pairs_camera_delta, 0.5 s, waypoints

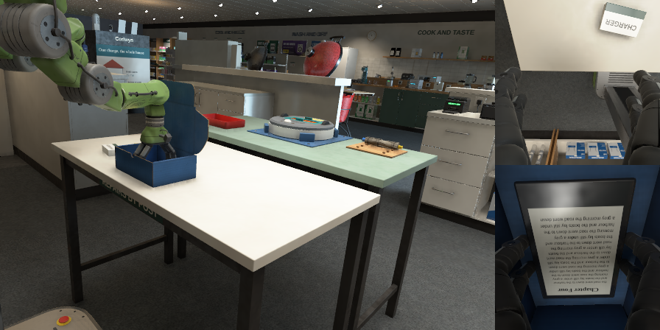R -319 11 1201, -7 96 28, -69 15 -70, 109, tips 18 -63 147, 18 62 147, -18 62 147, -18 -63 147. L -667 -257 1364, -7 96 28, 71 25 -66, 126, tips 18 74 147, 18 -74 147, -18 -74 147, -18 74 147. Base. Camera 389, 7 -96 -28

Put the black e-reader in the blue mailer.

R: position x=+0 y=+0 z=+0 rotation rx=+0.2 ry=+0.0 rz=+0.0 grip=+6 thumb thumb_x=+0 thumb_y=-3 thumb_z=+0 index index_x=+0 index_y=+4 index_z=+0 middle middle_x=+0 middle_y=+4 middle_z=+0 ring ring_x=+0 ring_y=-3 ring_z=+0 | L: position x=+0 y=+0 z=+0 | base forward=+0 left=+0 turn_left=+0.0
